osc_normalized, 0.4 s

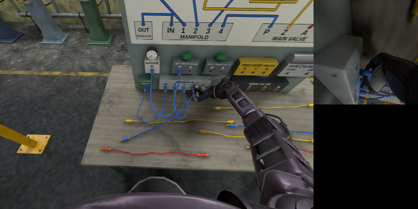R 614 -172 868, 57 82 -6, -17 4 -98, 3, tips 11 27 90, 15 47 93, 5 39 52, -9 37 47, -19 35 42. Base. Head 2 56. Camera 116 1 1447, 56 2 -83, 3 -100 0

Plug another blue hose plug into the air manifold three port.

[-0.082, -0.001, -0.011, 0.006, -0.078, -0.002, 1.00, 0.000, 0.000, 0.000, 0.000, 0.000, 0.000, 0.000, 0.000, 0.000, 0.000, 0.000, 0.000, 0.000, 0.000, 0.000, 0.004, -0.002, 0.001, 0.000, 0.000]
